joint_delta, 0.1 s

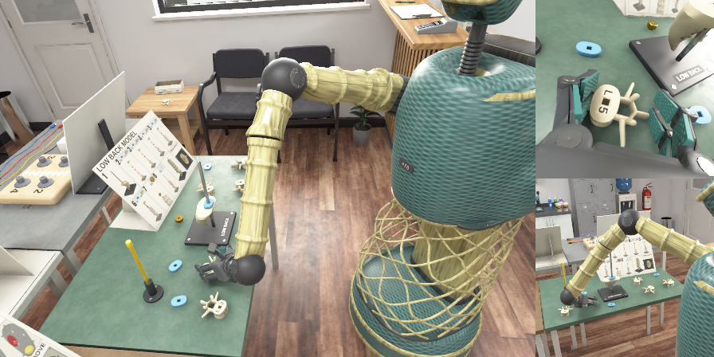R joints 115 -9 28 84 98 78 146, 835 -61 28, 29 -75 -59, -93 -37 1, 80. Torso joints 525. Base. Camera 885 669 860, -26 -76 -60, -92 38 -8

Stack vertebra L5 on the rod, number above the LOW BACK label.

R499500500499501501499488 B500500500
